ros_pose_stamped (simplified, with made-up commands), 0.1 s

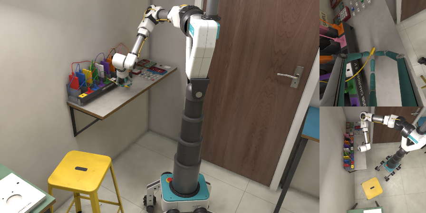R 371 -522 866, -10 -56 -83, -3 83 -56, 22, tips 0 -17 199, 15 8 200, -15 9 200. Base. Camera 324 1204 1737, -10 -85 -52, -100 9 4
pose: {position: {x: 0.3714, y: -0.5219, z: 0.8662}, orientation: {x: 0.000, y: -0.955, z: 0.291, w: 0.053}}
gripper: {position: 0.0220}
thumb: {thumb_x: 0.0000, thumb_y: -0.0174, thumb_z: 0.1995}
index: {index_x: 0.0151, index_y: 0.0085, index_z: 0.1996}
middle: {middle_x: -0.0152, middle_y: 0.0087, middle_z: 0.1998}
base: {forward: 0.0000, left: 0.0000, turn_left: 0.000}

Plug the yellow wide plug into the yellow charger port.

pose: {position: {x: 0.3707, y: -0.5241, z: 0.8630}, orientation: {x: 0.000, y: -0.955, z: 0.293, w: 0.054}}
gripper: {position: 0.0224}
index: {index_x: 0.0152, index_y: 0.0085, index_z: 0.1995}
middle: {middle_x: -0.0146, middle_y: 0.0089, middle_z: 0.1997}
base: {forward: 0.0002, left: 0.0000, turn_left: 0.000}
